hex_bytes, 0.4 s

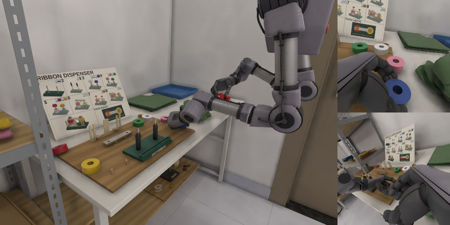R 279 262 993, -22 50 -84, -97 0 25, 29, tips 15 25 125, 22 69 126, 5 69 125, -13 70 122, -33 70 109. L 71 401 914, 30 71 64, 91 0 -42, 55, tips 15 -10 124, 24 -81 125, 5 -80 125, -11 -40 66, -27 -38 60. Base. Camera 437, 1 35 94, 100 -3 0

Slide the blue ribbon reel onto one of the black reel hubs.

800800800800800800B1880080080080080080080080080080080080080080080084B7B05318907FF7719BD80D7887F47F284B7F68008677ED7FF7FF7C58008007D7800800800
